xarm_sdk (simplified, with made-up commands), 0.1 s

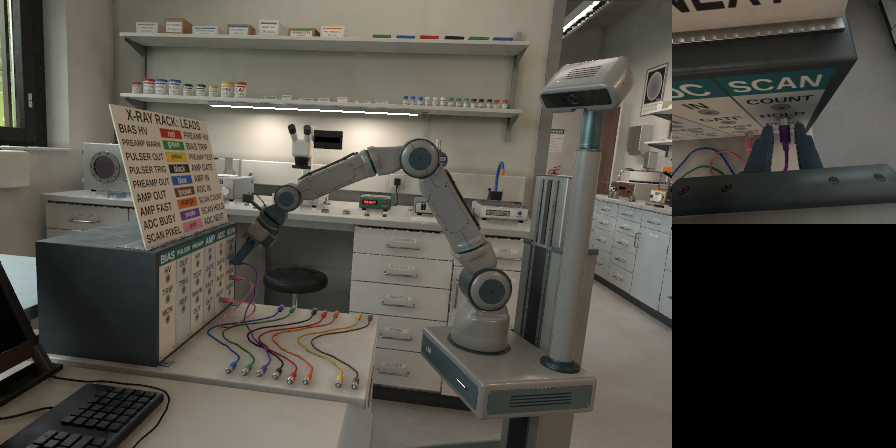R 700 -190 143, 57 -20 -80, -34 -94 0, 23. Base. Camera 711 1080 439, -21 -97 -15, -98 21 6
arm.set_servo_cartesian([699.8, -190.2, 142.9, -179.9, -37.2, -19.8])
arm.set_gripper_position(181)
base.move(0.0, 0.0, 0.0)

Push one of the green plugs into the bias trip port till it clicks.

arm.set_servo_cartesian([677.4, -162.5, 161.0, -179.8, -36.1, -13.8])
base.move(-0.2, 0.0, 0.0)
